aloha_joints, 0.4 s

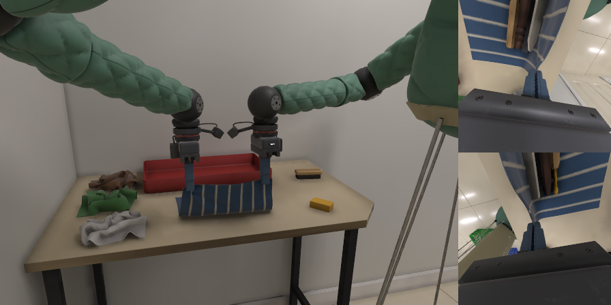R joints 57 23 -91 114 62 -86 29, 510 90 102, -9 5 -99, 88 -46 -10, 2. L joints 72 55 -104 115 71 -74 -54, 606 271 102, -9 4 -99, -88 47 10, 3. Torso joints 865. Base. Camera -55 697 417, 73 -62 -28, -65 -76 0
[1.265, 0.959, -1.813, 2.006, 1.241, -1.291, -0.935, 0.02, 1.003, 0.407, -1.595, 1.993, 1.074, -1.510, 0.506, 0.02, 0.865, 0.000, 0.000, 0.000]

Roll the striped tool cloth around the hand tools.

[1.288, 0.866, -1.816, 1.897, 1.359, -1.402, -0.973, 0.00, 0.986, 0.447, -1.534, 1.929, 1.223, -1.454, 0.374, 0.00, 0.865, 0.000, 0.000, 0.000]
